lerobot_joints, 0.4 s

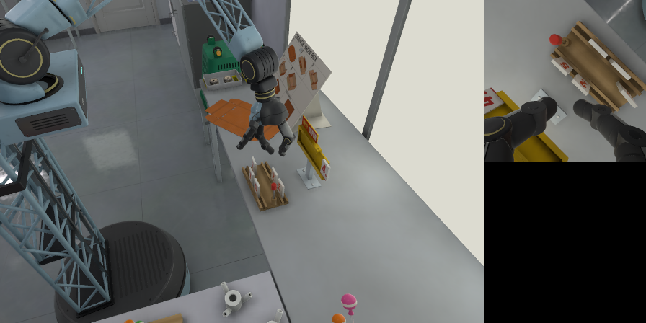R joints -26 66 -57 109 -103 -38 -17, 686 -235 175, 11 -23 -97, -55 80 -25, 19, tips 0 -22 176, 30 122 159, 0 20 178, -30 122 159. Torso joints 693. Base. Camera 322 -916 844, 25 69 -68, 93 -37 -4
{"j1.pos": -25.7, "j2.pos": 66.2, "j3.pos": -56.9, "j4.pos": 109.4, "j5.pos": -103.2, "j6.pos": -38.0, "j7.pos": -17.3, "grip.pos": 12, "thumb_x.pos": 0.0, "thumb_y.pos": -22.1, "thumb_z.pos": 175.9, "index_x.pos": 30.3, "index_y.pos": 122.1, "index_z.pos": 159.4, "middle_x.pos": 0.0, "middle_y.pos": 20.1, "middle_z.pos": 178.2, "ring_x.pos": -30.3, "ring_y.pos": 122.1, "ring_z.pos": 159.3, "t1.pos": 692.8, "forward.pos": 0.0, "left.pos": 0.0, "turn_left.pos": 0.0}

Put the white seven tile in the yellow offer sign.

{"j1.pos": -31.6, "j2.pos": 70.9, "j3.pos": -58.3, "j4.pos": 107.2, "j5.pos": -117.0, "j6.pos": -39.2, "j7.pos": -27.2, "grip.pos": 13, "thumb_x.pos": 0.0, "thumb_y.pos": -22.3, "thumb_z.pos": 175.9, "index_x.pos": 30.3, "index_y.pos": 125.1, "index_z.pos": 156.5, "middle_x.pos": 0.0, "middle_y.pos": 21.0, "middle_z.pos": 178.1, "ring_x.pos": -30.3, "ring_y.pos": 125.1, "ring_z.pos": 156.5, "t1.pos": 693.2, "forward.pos": 0.0, "left.pos": 0.0, "turn_left.pos": 0.0}
